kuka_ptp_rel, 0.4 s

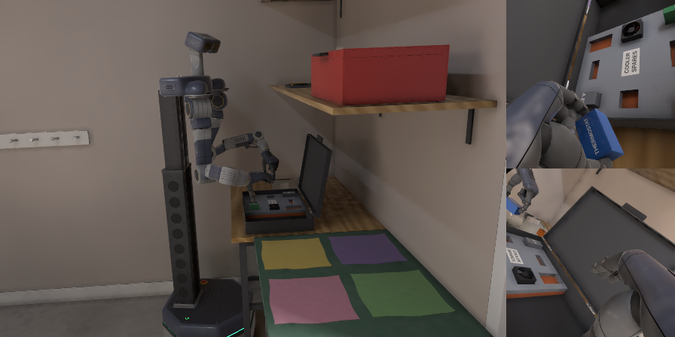R joints 57 9 1 89 70 -115 -92, 354 -302 203, 29 44 -85, 47 70 53, 96, tips 15 -12 123, 21 106 124, 4 106 125, -13 107 122, -28 104 102. L joints 8 -11 9 111 34 -83 -62, 352 186 134, -1 1 -100, -69 73 1, 36, tips 16 -12 124, 14 -81 125, 6 -45 63, -10 -43 56, -22 -42 51. Torso joints 740. Base. Camera 544 -1938 721, -13 96 -25, 99 12 -4

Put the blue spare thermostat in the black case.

L: PTP_REL {A1 -5.71, A2 -3.43, A3 -6.61, A4 2.29, A5 -0.46, A6 0.64, A7 -0.84}
L: GRIP(21.1)
L: SET_thumb({thumb_x -1.3, thumb_y 0.5, thumb_z 0.6})
